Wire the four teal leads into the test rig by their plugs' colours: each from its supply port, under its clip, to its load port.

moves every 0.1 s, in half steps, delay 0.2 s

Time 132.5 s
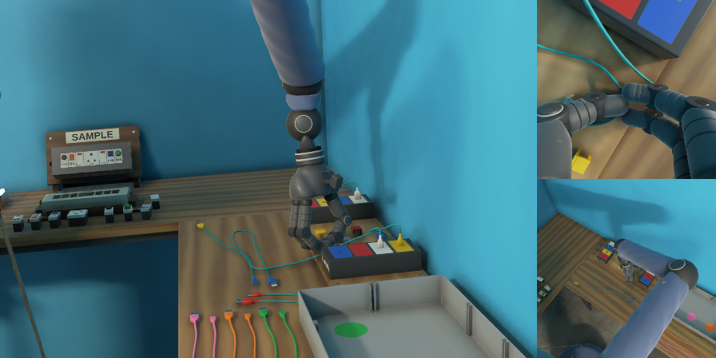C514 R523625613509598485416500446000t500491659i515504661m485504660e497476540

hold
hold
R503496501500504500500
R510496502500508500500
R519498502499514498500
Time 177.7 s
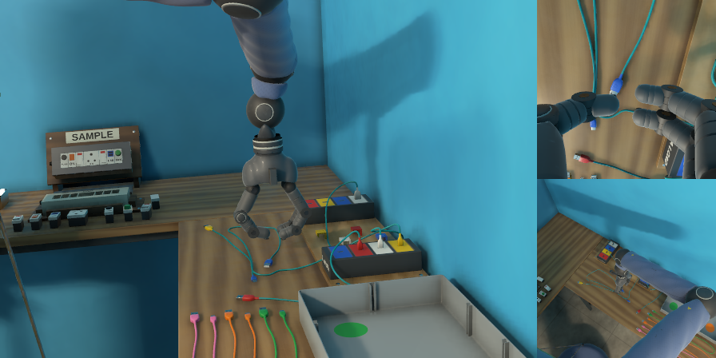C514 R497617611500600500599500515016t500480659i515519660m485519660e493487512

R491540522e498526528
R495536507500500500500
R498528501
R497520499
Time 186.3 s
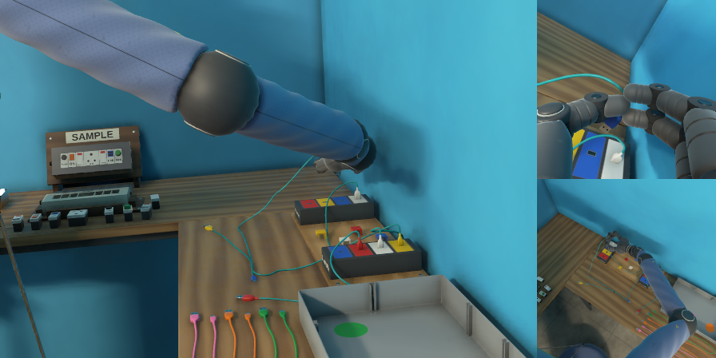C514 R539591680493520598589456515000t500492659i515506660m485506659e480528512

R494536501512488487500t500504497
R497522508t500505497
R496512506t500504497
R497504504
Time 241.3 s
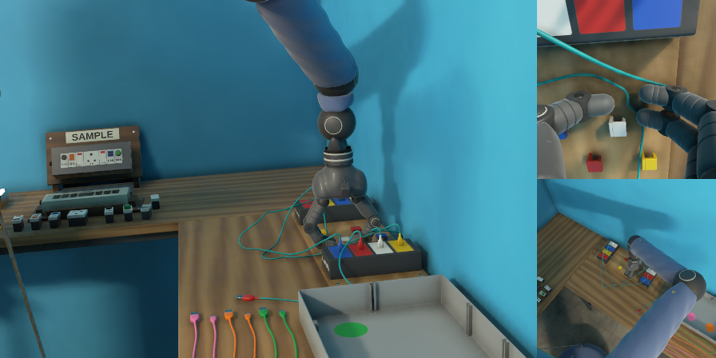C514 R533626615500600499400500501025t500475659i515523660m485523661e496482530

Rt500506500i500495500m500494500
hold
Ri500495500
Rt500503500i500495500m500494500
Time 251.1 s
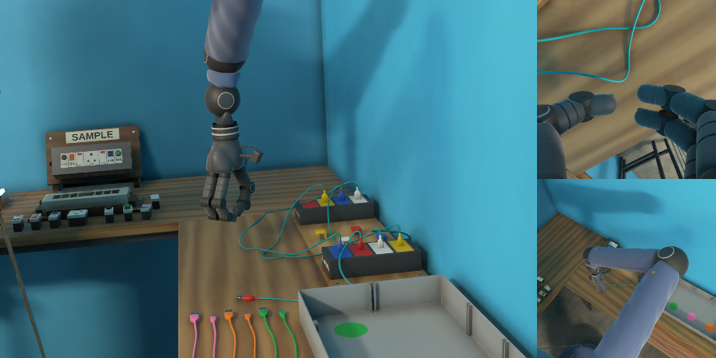C514 R475613640500600499448500415021t500477659i515521660m485521660e497467553

R512482501500492500500t500496500i500504500m500505500
R533468503501480502500t500487501i500513500m500513500
R571470506504468503500t500484506i500521511m500521511
R602484506504460503500t500482514i500520516m500520516
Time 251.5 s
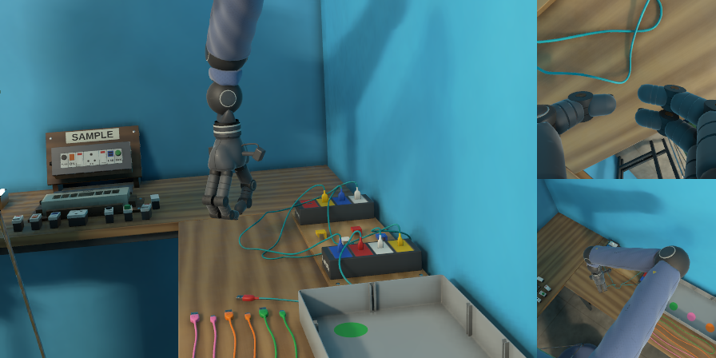C514 R477611640500600500451500413025t500476659i515523660m485523660e497466552

R620496506504456503500t500487514e500478500
R624504506504456503500i500506507
R619508509505456502500i500501502m500501502
R607512506505458502500
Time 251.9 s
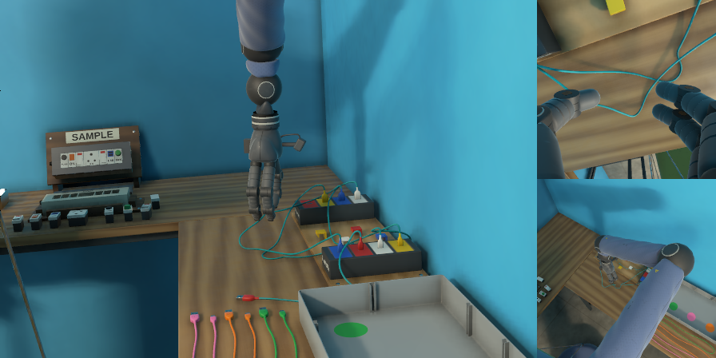C514 R499609641497600502479501402067t500455673i515545675m485545675e498460550

R581506504504468500500
R551504503504480498500t500499499e501516506
R521500502t500499500e502518499
R503500501
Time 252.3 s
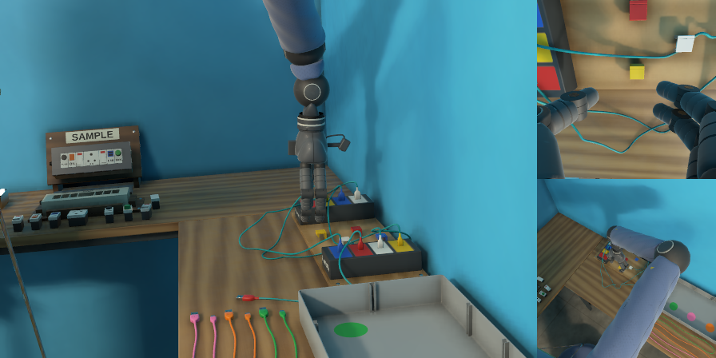C514 R519611642494600504505504400069t500454675i515546677m485546676e497459554

hold
R496498502
R498502501
R498524501
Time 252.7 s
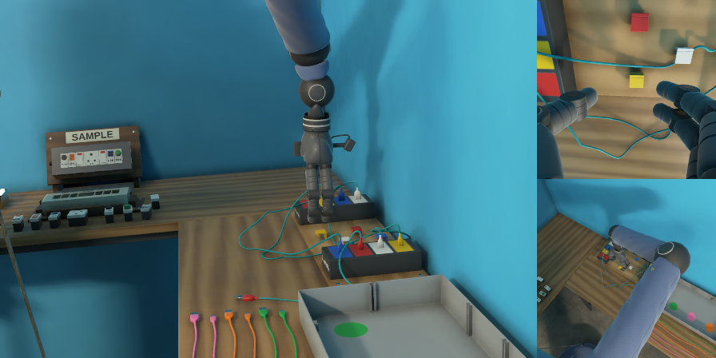C514 R521612642495600504508505400070t500453675i515546677m485546676e497461553

R498548501
R501552502
R504540503
R513518504
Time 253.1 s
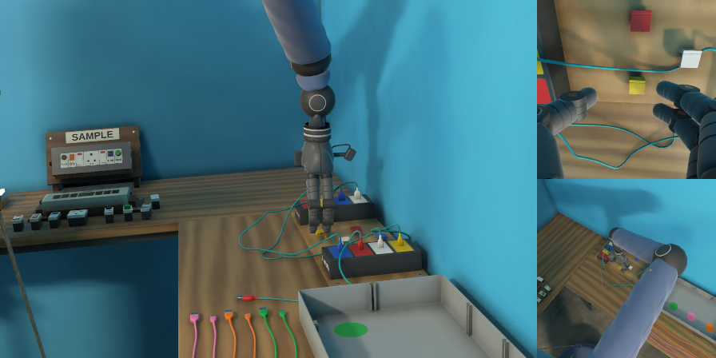C514 R521619642494600504507505400070t500453675i515546677m485546676e497465555

R522506504
R530498505e498522510
R530498505e498536501
R530496505
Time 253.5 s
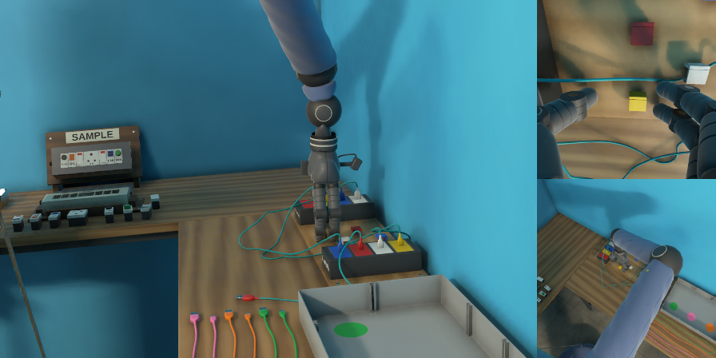C514 R525623643495600504507505400070t500453675i515545676m485546676e497470557

R525492505
R507474505
R486454503
R476438501
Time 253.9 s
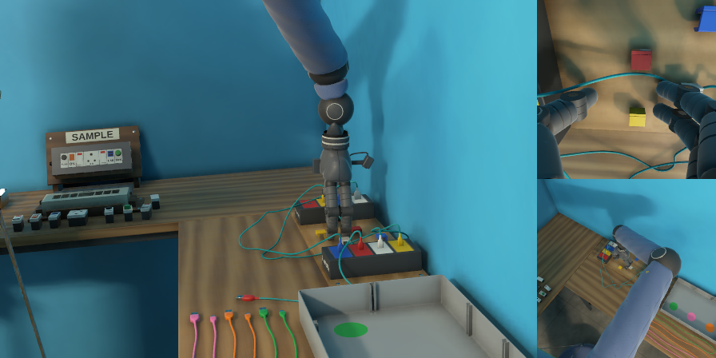C514 R531622644494600504507505400070t500453675i515545676m485546676e496473558

R477438498
R484460499
R494484501
hold
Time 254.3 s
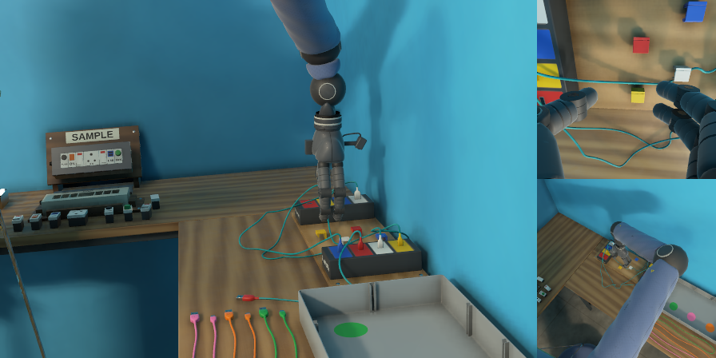C514 R527610644495600505507505400070t500453675i515545676m485546676e497465554

hold
R478518496
R459538494
R462552492
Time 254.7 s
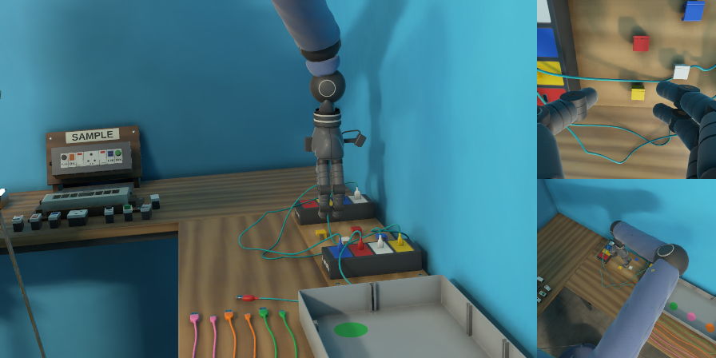C514 R527610644495600504507505400070t500453675i515545676m485546676e497464554

R480548497
R491540500
R496526502
R498512501
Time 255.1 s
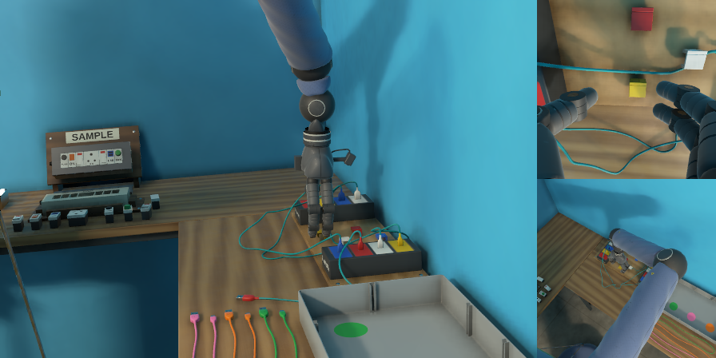C514 R521621642495600504507505400070t500453675i515545676m485546676e497471553

hold
hold
R508500503i500501501
R520498503
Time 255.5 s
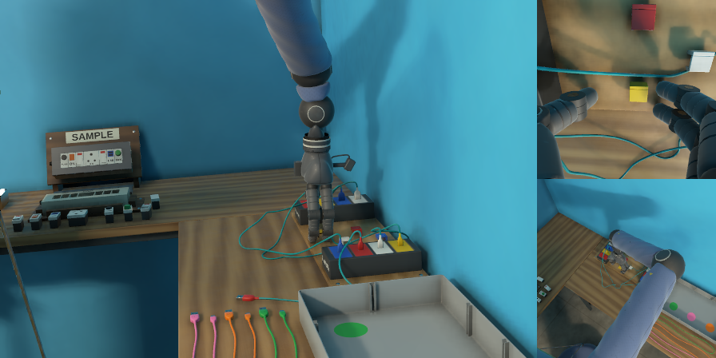C514 R521623642495600504507504400070t500453675i515545676m485546676e497473554

R524498503
R525500505i500501501
R525500505
R527500504
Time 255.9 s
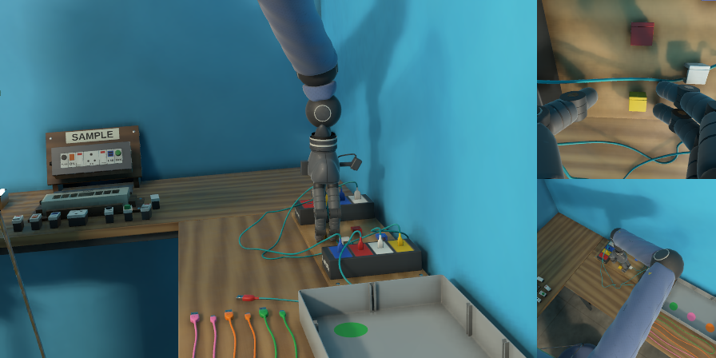C514 R525623643495600504507504400070t500453675i515545676m485546676e497473555

R527500504i500501501
R525498505
R516498505
Ri500501501
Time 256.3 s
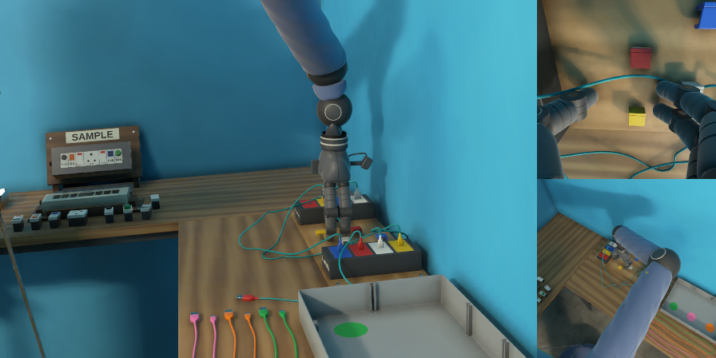C514 R531623644495600504507504400070t500453675i515545676m485546676e496474558

hold
R498500501i500501501
R496498502
R487492502
R478484500i500502501
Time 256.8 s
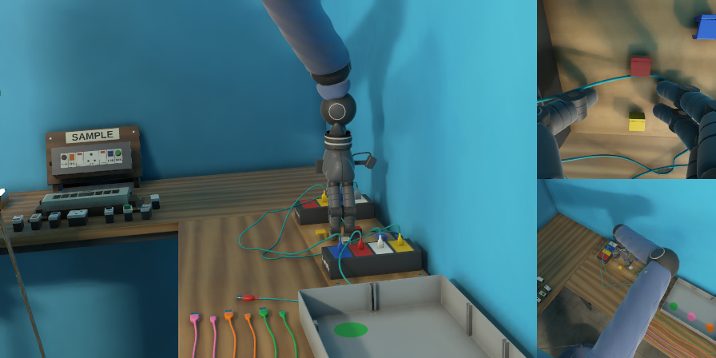C514 R533623644495600504507504400070t500453675i515545677m485546676e496474559

R473468500i500501500
R475454499i500499499
R478446500
R480446501
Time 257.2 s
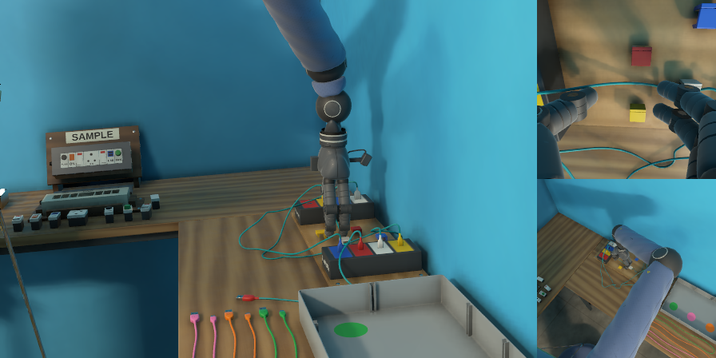C514 R530620644495600504507505400071t500453675i515547678m485546676e497472556

R487464500
hold
hold
R499498503
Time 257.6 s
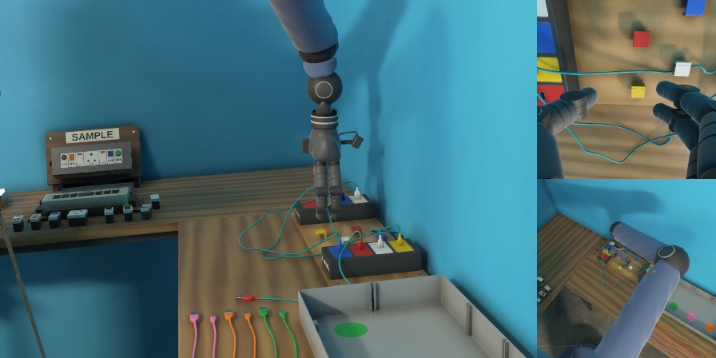C514 R526611644495600505507505400070t500453675i515545677m485546676e497465552

hold
hold
R497492499500516500500t500506492i500492487m500491487
R499486498499536503500t500511487i500488484m500488484
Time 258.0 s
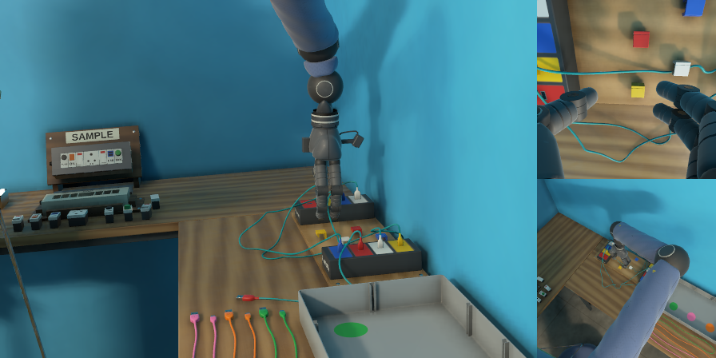C514 R526610644495600504507505400070t500453675i515545677m485546676e497465553

R501482493499560503500t500511485i500489486m500489486e503516480
R504482487497578504500t500509490i500497494m500497494
R505484479497586504500i500497498m500497498
R506488477498586505500i500497499m500497499
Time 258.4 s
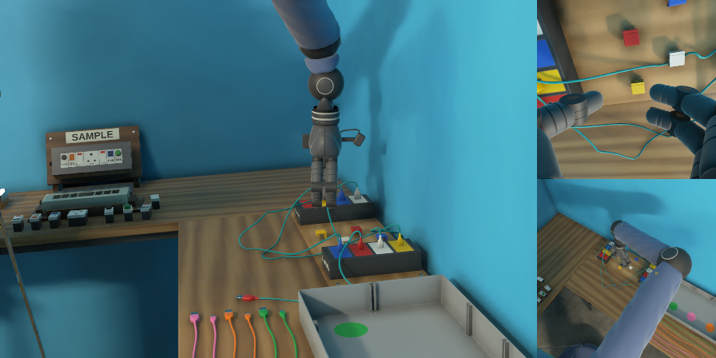C514 R526608643495600505483504402048t500463663i515534662m485534662e498466549

R507492474498588505500t500499503i500498499m500498499
R508496476498588505500t500495506i500496499m500496499
R508498476496586506500t500501500i500499500m500499500
R508498476496588506500e495532469
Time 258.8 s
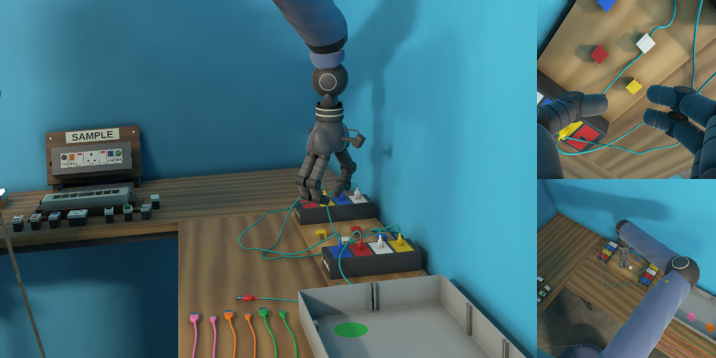C514 R528606638495600507427501432040t500468659i515531660m485531660e498473539

R508498476497588508500e494532467
R508498476497588508500e493534470
R507502474497588508500e493534468
R508502476497586508500
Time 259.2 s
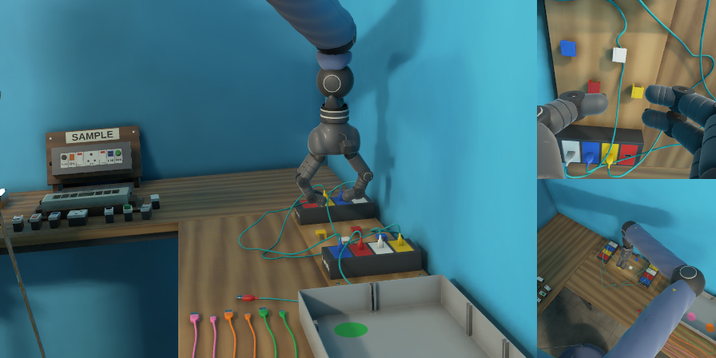C514 R530606633495600508402496482039t500468660i515529660m485529660e497479531

R508504476497586508500
R509500478497588508500
R507504474497588508500
R508504476497588508500
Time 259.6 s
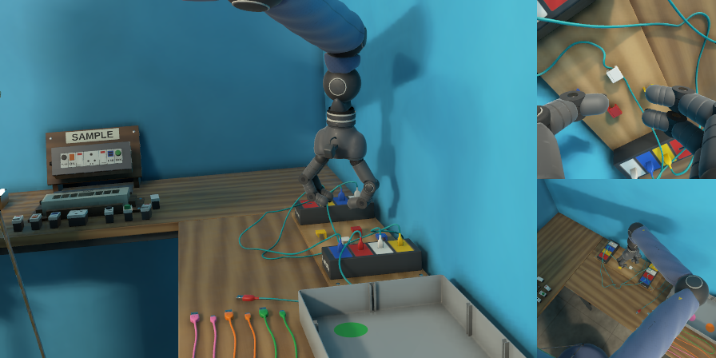C514 R533606627494599510415490551038t500469659i515529660m485529660e495486524

R508504476498586510500e490528476
R509502478498588510500
R508504476498588510500
R506506477497586511500
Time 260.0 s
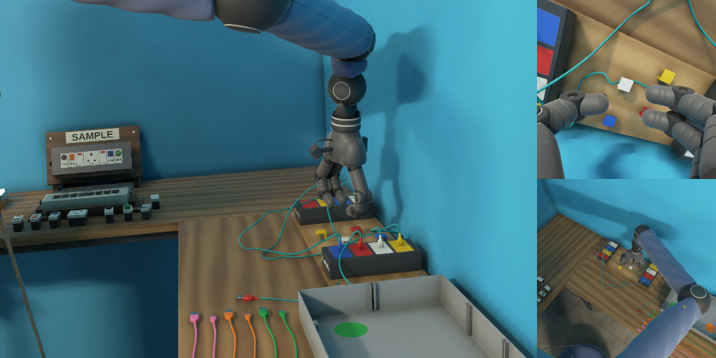C514 R535607622495599512457487589038t500469659i515529660m485529660e493493518

R507506474497588511500e491520482
R509504478498588510500e497498481
R508506476499586512500e495506482
R508506476497586513500e489524483
